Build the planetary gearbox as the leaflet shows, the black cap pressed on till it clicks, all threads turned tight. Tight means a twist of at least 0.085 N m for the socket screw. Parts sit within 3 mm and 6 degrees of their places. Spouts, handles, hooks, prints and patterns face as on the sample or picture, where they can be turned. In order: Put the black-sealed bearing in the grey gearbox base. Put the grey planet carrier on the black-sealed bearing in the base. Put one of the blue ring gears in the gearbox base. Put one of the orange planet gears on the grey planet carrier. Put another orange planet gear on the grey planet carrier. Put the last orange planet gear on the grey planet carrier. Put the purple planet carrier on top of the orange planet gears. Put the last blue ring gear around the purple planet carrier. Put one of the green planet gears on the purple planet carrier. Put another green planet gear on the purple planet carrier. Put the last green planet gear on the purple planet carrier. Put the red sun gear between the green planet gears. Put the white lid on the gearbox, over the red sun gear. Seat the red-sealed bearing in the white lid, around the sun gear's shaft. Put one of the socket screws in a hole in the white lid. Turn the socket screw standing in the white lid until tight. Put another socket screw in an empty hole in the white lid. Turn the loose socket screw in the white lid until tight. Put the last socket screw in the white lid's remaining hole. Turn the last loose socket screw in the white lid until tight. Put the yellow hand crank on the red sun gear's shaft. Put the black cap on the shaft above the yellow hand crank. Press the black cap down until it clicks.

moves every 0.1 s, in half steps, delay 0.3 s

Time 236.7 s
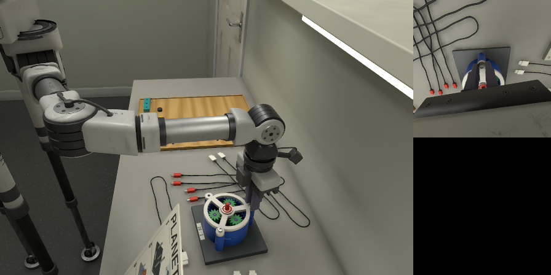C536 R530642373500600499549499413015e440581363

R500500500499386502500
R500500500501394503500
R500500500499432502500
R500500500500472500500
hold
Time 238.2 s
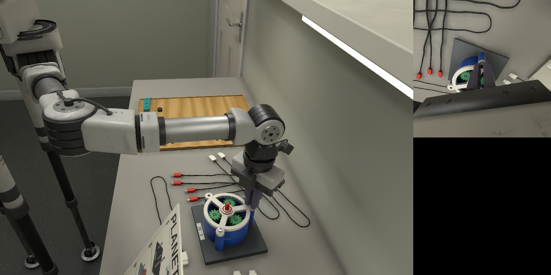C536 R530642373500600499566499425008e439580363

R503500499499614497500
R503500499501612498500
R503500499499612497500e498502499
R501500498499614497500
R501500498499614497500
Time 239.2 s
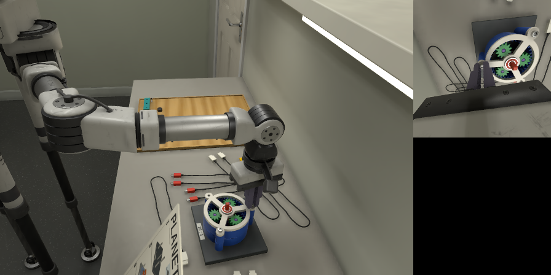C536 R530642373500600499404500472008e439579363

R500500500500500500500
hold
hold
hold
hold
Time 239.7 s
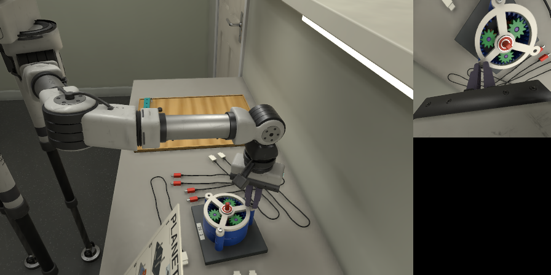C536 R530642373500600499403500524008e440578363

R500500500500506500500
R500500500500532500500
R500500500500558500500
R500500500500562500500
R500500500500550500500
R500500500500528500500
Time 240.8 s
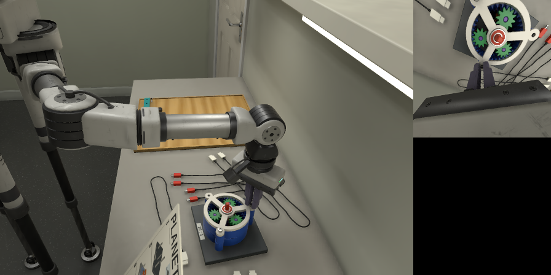C536 R530642373500600499420500560008e440577363

R500500500500550500500
R500500500500552500500
R500500500501542498500
R500500500501524498500
R500500500500510500500
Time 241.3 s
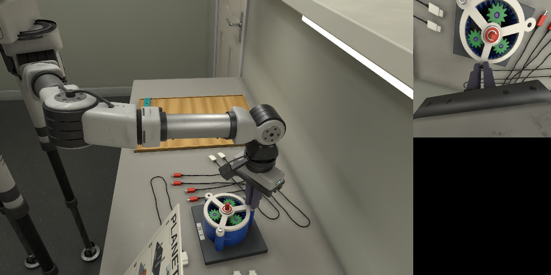C536 R530642373500600499436500577008e440577363

hold
hold
R500500500500500500510
R500500500500500500508
hold
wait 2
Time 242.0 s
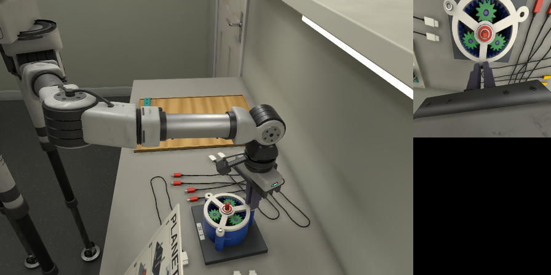C536 R530642373500600500448500585008e440576363

hold
hold
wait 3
R500476500
R497454505500498500500
R483448534498488499500
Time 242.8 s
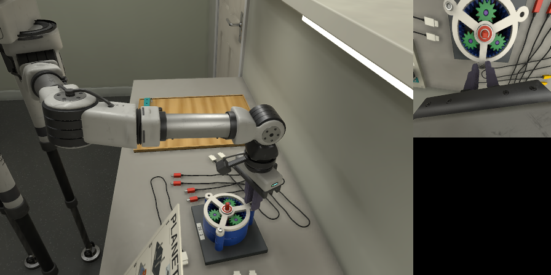C536 R530642373500600500448500585016e440576363

R465462565500476500500
R454482587500468500500e476490486
R449498593500464500500
R447508596500460500500
R447508596502460501500
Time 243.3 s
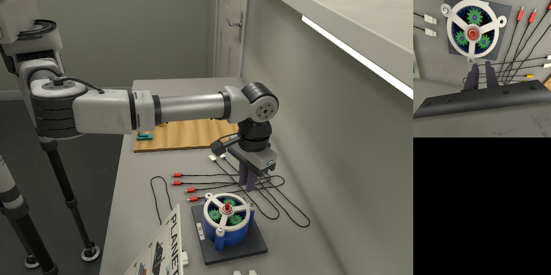C536 R525633381500600499439501579016e437571362

R449506597502460501500
R449508595502462501500
R449508595500462500500
R449508597499460502500
R449508597501460503500
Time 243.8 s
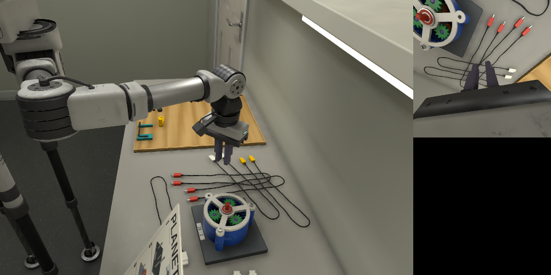C536 R511634406501600499416501554016e433570360

R449510597502462501500
R448510595502462501500e528508516
R447508596500460500500e536510523
R449508597500460500500
R449508595500462500500
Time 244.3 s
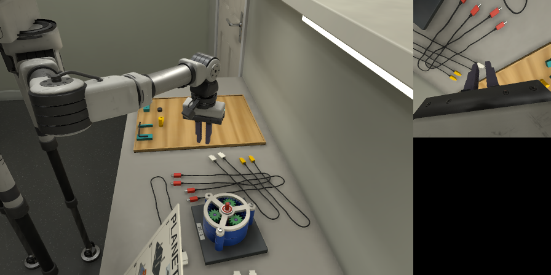C536 R498637431501600499402501522016e437569362

R448508595501462503500
R447508596501462503500
R449508597500462500500
R449508597500462500500
R447508596500460500500
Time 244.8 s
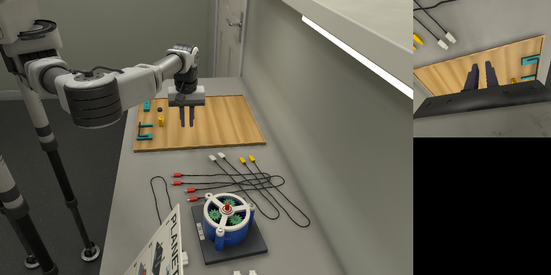C536 R484639455500600499401500487016e448570371

R447508596502460501500e559514579
R448508595502462501500
R449508595500462500500
R449508595500462500500
R447508596500462500500
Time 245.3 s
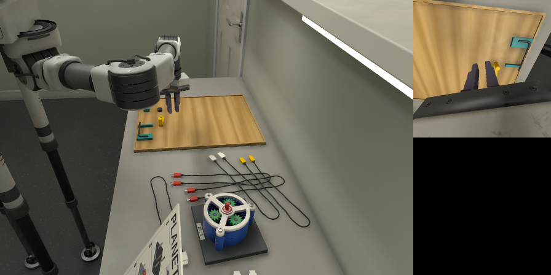C536 R470641480500600499412500453016e464571388

R447508596502460501500
R447508596502460501500
R447510596500462500500
R448514595500462500500e516516615
R450524589500462500500e509524606
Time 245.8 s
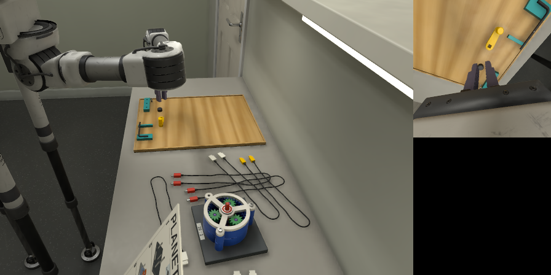C536 R457643504501600499433500426016e476573414

R458532578502466501500
R471536553502478501500
R486532527
R496520507501498498500
hold
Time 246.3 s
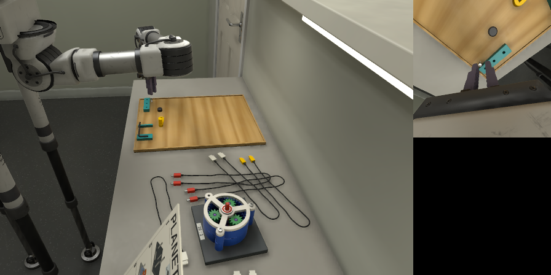C536 R445649527500600499460499408016e480577442

hold
hold
R500508500
R500516500
R498520499
R500520500
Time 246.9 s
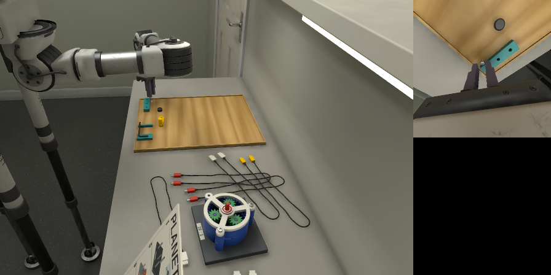C536 R444652528501600500462500408016e480580447

hold
R500506500
hold
R500500500500500500494
hold
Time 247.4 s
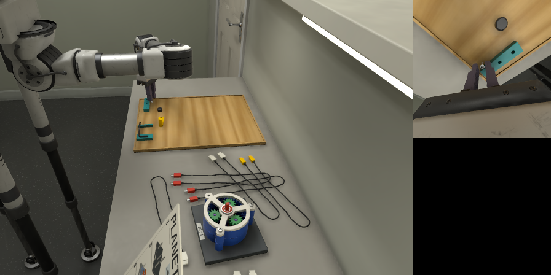C536 R443656528501600500462500408016e480582447

hold
hold
R500500500500500500497
hold
hold
hold
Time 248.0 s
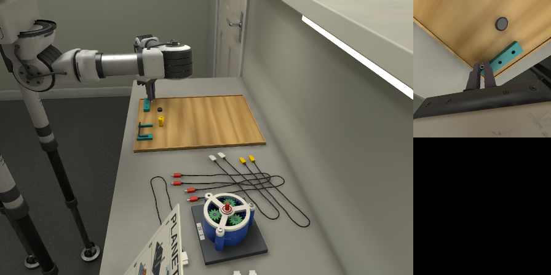C536 R443656528501600500462500408009e480582447

R500500500500500500497
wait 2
R500484500
R501464498
R506436483
R514422464502502501500
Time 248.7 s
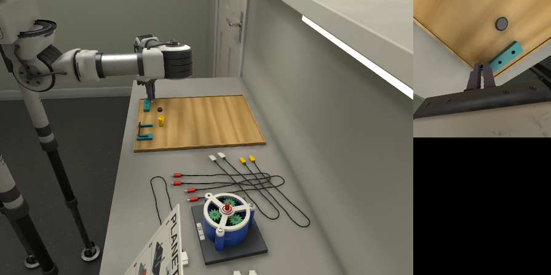C536 R443656528501600500462500408008e480582447

R526430435500504500500
R536450411499506502500
R542472396499506502500e487488375
R544484390500506500500e477496372
R544490390e468502372
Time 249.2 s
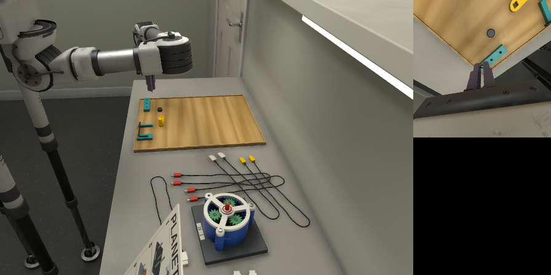C536 R446642521501600500460501408008e479574437

R544490390498504499500
R543492392497506501500
R544490390499506502500
R544490390500506500500
R544490390
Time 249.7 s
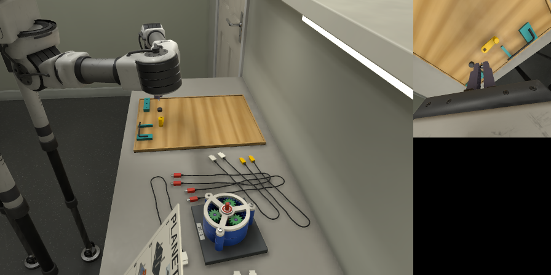C536 R457637494501600500456501410008e473572404

R544490390498504499500
R544490390498506499500e419506416
R543490389498506499500e417510424
R543492389500506500500
R544490390
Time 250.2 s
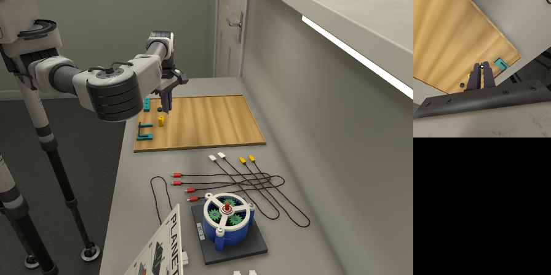C536 R469634466501600500452500412008e454571376

R544490390498504499500
R544490390498506499500
R544490390498506499500
R543490389500506500500
R543490389498506499500
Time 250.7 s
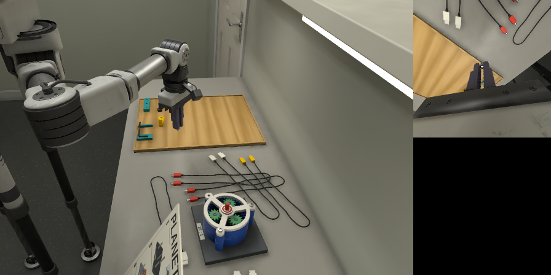C536 R480631437501600500448501414008e433573359

R543492392498506499500e466504487
R543492392e473504491
R543492389500504500500e481508493
R542494391500506500500
R540512399498506499500
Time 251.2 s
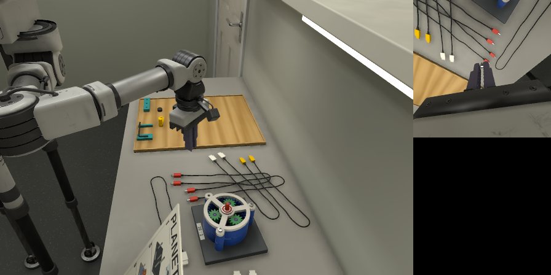C536 R492629409501600499444500417008e420574353

R535534413498504499500
R522548448
R509548482
R502532501
hold
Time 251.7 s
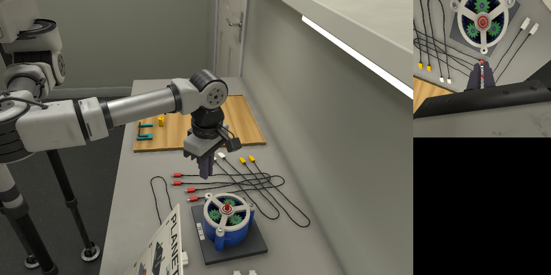C536 R502631383501600500441500419008e417576352

hold
hold
R500500500
R500504500
R500508500
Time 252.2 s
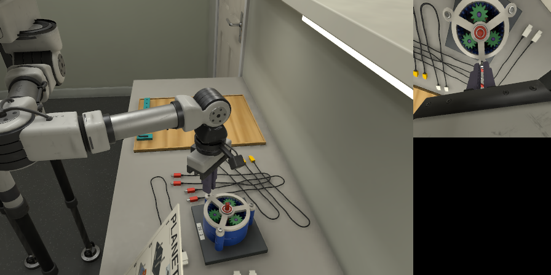C536 R503637381501600499441500420008e417579352

R500508500
R500508500
R500510500
R500510500
R500510500
R500510500
